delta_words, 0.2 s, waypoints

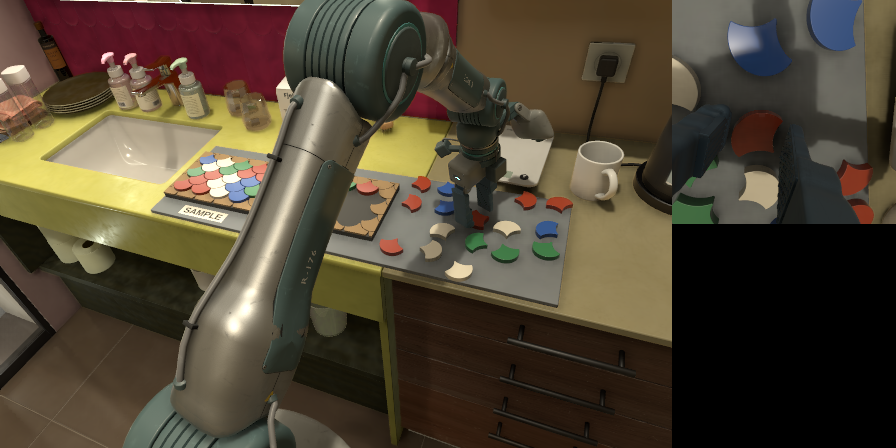R 213 640 731, 15 98 11, 78 -18 60, 43. Base. Camera 1500, -8 67 74, 99 12 0

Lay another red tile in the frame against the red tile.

R down 12 near 2 cw 1 B501500500
